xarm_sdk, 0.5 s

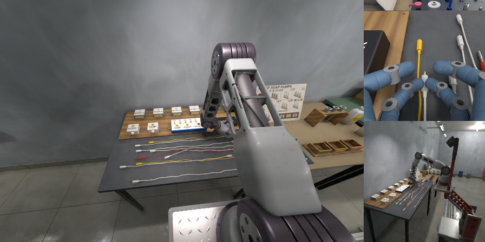R 737 -214 39, 3 -79 -61, -100 -4 1, 22, tips 18 -19 131, 18 19 130, -18 8 147, -18 -8 147. Base. Head -6 45. Camera 232 182 692, 71 -7 -70, -10 -100 0
arm.set_servo_cartesian([736.7, -214.0, 39.5, 179.1, -52.3, -86.9])
arm.set_gripper_position(149)
arm.move_thumb(18.4, -19.0, 130.7)
arm.move_index(18.4, 19.0, 130.4)
arm.move_middle(-18.4, 8.3, 146.9)
arm.move_ring(-18.4, -8.3, 146.9)
base.move(0.0, 0.0, 0.0)
head.move(-5.7, 44.7)

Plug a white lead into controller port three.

arm.set_servo_cartesian([722.0, -212.4, 40.0, 179.5, -52.6, -87.0])
arm.set_gripper_position(151)
arm.move_thumb(18.4, -19.3, 130.8)
arm.move_index(18.4, 19.6, 130.5)
arm.move_middle(-18.4, 8.2, 146.9)
arm.move_ring(-18.4, -6.3, 146.2)
base.move(0.0, -0.3, 0.0)
head.move(-5.8, 44.7)
